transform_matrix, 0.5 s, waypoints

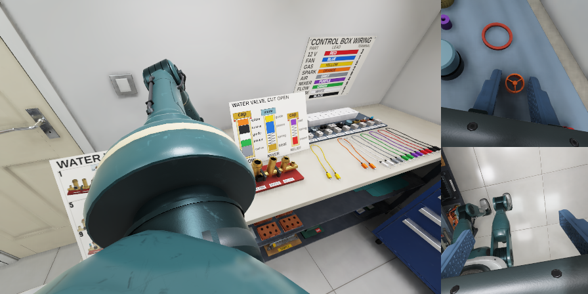R 308 -280 368, 0 0 -100, 0 -100 0, 110. L 42 773 29, -57 41 -72, 58 81 1, 34. Base. Head 71 38. Camera 57 82 533, 26 74 -62, 95 -33 0
right matrix: 1.000 0.000 0.000 0.308 0.000 -1.000 0.001 -0.280 0.000 -0.001 -1.000 0.368; gripper: 0.110
left matrix: -0.585 0.581 -0.566 0.042 0.413 0.814 0.409 0.773 0.698 0.005 -0.716 0.029; gripper: 0.034
base: 0.000 0.000 0.000
head: 1.238 0.667

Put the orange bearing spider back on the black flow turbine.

right matrix: 1.000 0.000 0.000 0.309 0.000 -1.000 0.001 -0.280 0.000 -0.001 -1.000 0.368
left matrix: -0.632 0.588 -0.505 0.041 0.459 0.809 0.367 0.773 0.625 0.000 -0.781 0.046
